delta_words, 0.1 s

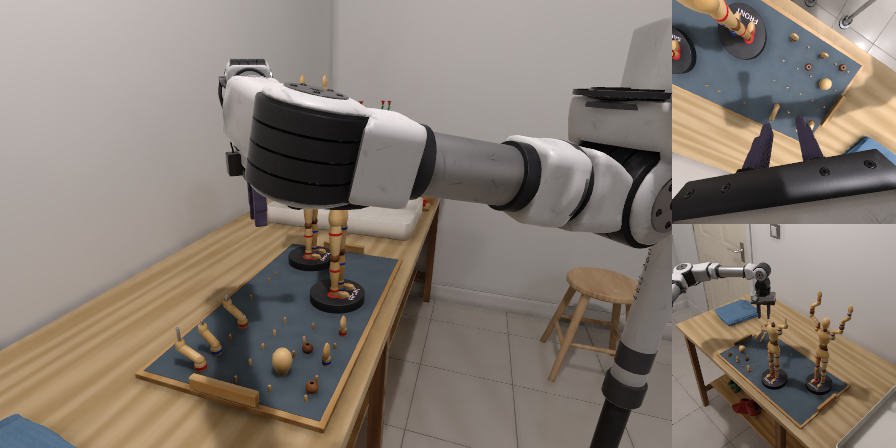R -133 233 684, 2 100 0, 37 0 -93, 32. Base. Camera 486, 0 34 94, 100 -1 0

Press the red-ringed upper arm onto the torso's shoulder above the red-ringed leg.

R left 26 down 42 near 34 cw 13
